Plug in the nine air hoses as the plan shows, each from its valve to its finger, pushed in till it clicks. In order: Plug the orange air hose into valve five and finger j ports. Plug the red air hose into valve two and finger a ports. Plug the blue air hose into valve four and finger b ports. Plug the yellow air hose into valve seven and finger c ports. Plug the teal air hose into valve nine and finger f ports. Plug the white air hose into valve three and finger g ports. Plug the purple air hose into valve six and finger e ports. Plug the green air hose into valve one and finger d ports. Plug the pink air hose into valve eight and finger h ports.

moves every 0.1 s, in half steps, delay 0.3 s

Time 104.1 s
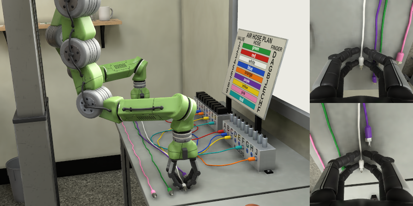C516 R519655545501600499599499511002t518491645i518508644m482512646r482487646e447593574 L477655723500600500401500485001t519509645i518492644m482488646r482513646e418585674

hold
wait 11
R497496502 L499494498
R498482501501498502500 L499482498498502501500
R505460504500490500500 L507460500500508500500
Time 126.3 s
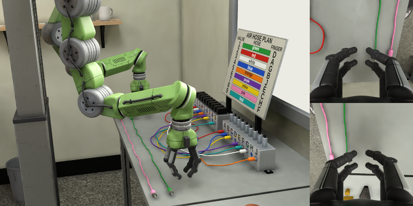C516 R517645542500600501596500526019t518483647i518518647m482518647r482483647e448592574 L476645720500600500401500485020t518518647i518482647m482482646r482518647e416582673

hold
L497500499
hold
hold
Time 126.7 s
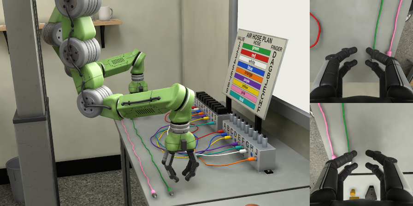C516 R516646541499600500598501521019t518483647i518518647m482518647r482483647e447592574 L475646721500600500402500480020t518518647i518482647m482482646r482518647e415582672

hold
B496500500
B486500500
B475500500
R491496497 B472500500
B481500500
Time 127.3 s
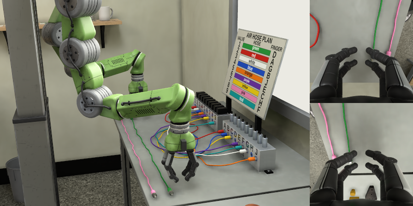C516 R515646541499600500598501521019t518483647i518518647m482518647r482483647e447592574 L474646720500600500402500480020t518518647i518482647m482482646r482518647e415582672

L497498499
hold
hold
hold
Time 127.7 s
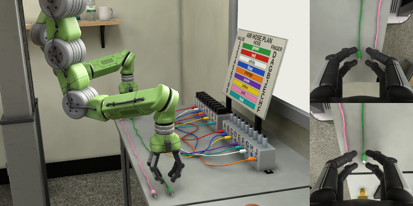C516 R504645538500600500598500521019t518483647i518518647m482518647r482483647e437592571 L463645718501600500402501480020t518518647i518482647m482482646r482518647e405582669

hold
hold
hold
hold
